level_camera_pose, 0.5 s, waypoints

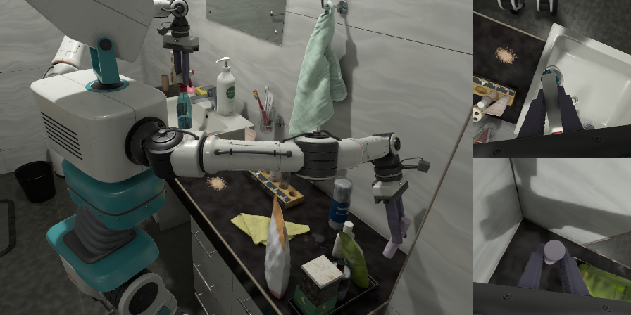R 467 648 668, 26 89 -37, -67 -11 -74, 26. L -192 424 1240, 0 100 -1, -88 0 48, 21. Base. Camera 778, 2 52 85, 100 -3 0
R617662417526589463433489426026 L452606560500600499412500548021 B500500500

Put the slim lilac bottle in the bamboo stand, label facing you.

R602647421514595473483476404023 L452606560500600499412500548017
